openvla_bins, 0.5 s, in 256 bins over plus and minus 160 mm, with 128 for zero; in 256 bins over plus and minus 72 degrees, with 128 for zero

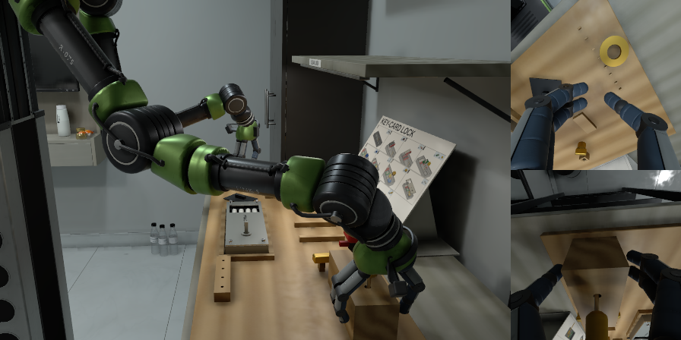R 187 218 686, -1 86 50, -100 3 -7, 82, tips 0 -51 145, 12 49 147, -12 49 146. L -24 -15 1422, 0 96 28, 61 -22 76, 21, tips 0 20 145, 12 -19 146, -12 -19 146. Base. Camera 465, 0 -96 -27

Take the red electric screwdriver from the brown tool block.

129 124 119 128 130 129 167 128 128 128 128 128 128 128 128 128 128 128 128 128 128 128 43 128 128 128 128 128 128 128 128 128 128 128 128
